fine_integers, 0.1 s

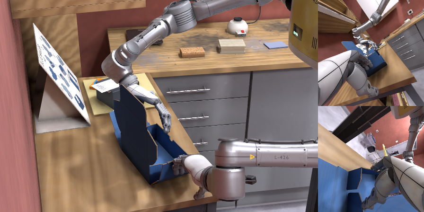R 647 -25 77, 14 42 -90, -89 44 6, 103, tips 9 -7 133, 25 112 135, 7 113 136, -11 113 132. L 602 279 70, 9 -46 -88, -18 87 -47, 67, tips 12 -9 134, 25 -93 136, 6 -93 135, -11 -94 131. Base. Camera 985 1333 911, -23 -85 -47, -96 27 -1
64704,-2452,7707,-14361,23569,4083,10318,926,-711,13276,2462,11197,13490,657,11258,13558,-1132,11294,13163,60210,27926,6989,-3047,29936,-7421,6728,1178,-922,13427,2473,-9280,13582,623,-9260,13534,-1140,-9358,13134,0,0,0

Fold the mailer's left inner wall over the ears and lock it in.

64825,-2429,6543,-14369,23561,3564,9901,954,-591,13353,2320,11087,13503,1204,11088,13703,-1130,11252,13163,60709,26064,7849,-3048,29920,-7422,4668,1281,-2842,13228,2423,-8334,13532,623,-8710,13483,-1141,-9087,13134,1,7,1
